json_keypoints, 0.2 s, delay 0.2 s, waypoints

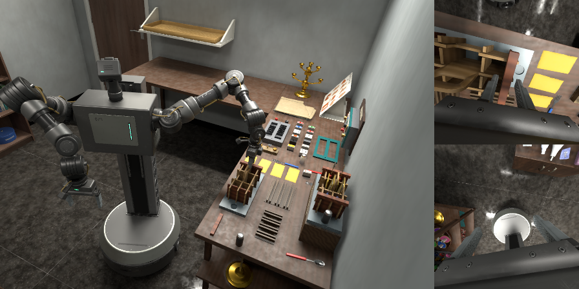R 455 -35 161, 0 0 -100, 0 -100 0, 110. L 72 686 126, 0 0 -100, -93 38 0, 36. Base. Camera 1221 489 1063, -81 0 -58, -4 100 6
{"right": {"points": [455.2, -34.9, 281.3, 455.2, 30.0, 161.2, 455.2, -100.0, 161.3]}, "left": {"points": [72.4, 685.6, 245.7, 46.3, 696.2, 125.8, 98.2, 675.1, 125.7]}, "base": [0.0, 0.0, 0.000]}

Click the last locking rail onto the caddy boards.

{"right": {"points": [455.2, -35.5, 281.9, 455.2, 29.5, 161.9, 455.2, -100.5, 162.0]}, "left": {"points": [103.0, 669.0, 311.1, 76.2, 685.0, 191.1, 129.6, 653.4, 191.0]}}
